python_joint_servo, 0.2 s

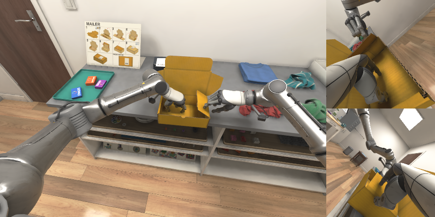R joints 37 44 -26 95 114 -62 -70, 635 -134 97, 17 55 -82, -10 84 54, 22, tips 14 24 134, 16 77 135, 7 47 80, -11 43 71. L joints 52 31 -50 90 74 -62 -35, 673 25 18, 14 -1 -99, -6 100 -2, 33, tips 13 -15 133, 16 -82 135, 7 -47 79, -11 -44 70. Torso joints 671. Base. Head 9 46. Camera 130 11 592, 69 10 -72, 15 -99 0
right.servo_j([0.637, 0.776, -0.448, 1.653, 1.982, -1.089, -1.223])
right.gripper.move(0.022)
right.move_thumb(0.014, 0.024, 0.134)
right.move_index(0.016, 0.077, 0.135)
right.move_middle(0.007, 0.047, 0.080)
right.move_ring(-0.011, 0.043, 0.071)
left.servo_j([0.910, 0.539, -0.876, 1.565, 1.284, -1.090, -0.610])
left.gripper.move(0.033)
left.move_thumb(0.013, -0.015, 0.133)
left.move_index(0.016, -0.082, 0.135)
left.move_middle(0.007, -0.047, 0.079)
left.move_ring(-0.011, -0.044, 0.070)
torso.move(0.671)
base.move(0.000, 0.000, 0.000)
head.move(0.149, 0.800)

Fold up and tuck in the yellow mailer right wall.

right.servo_j([0.657, 0.745, -0.491, 1.607, 1.944, -1.086, -1.202])
right.move_index(0.016, 0.078, 0.136)
right.move_middle(0.007, 0.047, 0.081)
left.servo_j([0.893, 0.530, -0.872, 1.535, 1.308, -1.068, -0.654])
left.gripper.move(0.034)
left.move_thumb(0.013, -0.017, 0.134)
left.move_index(0.016, -0.085, 0.135)
left.move_ring(-0.011, -0.044, 0.069)
torso.move(0.670)
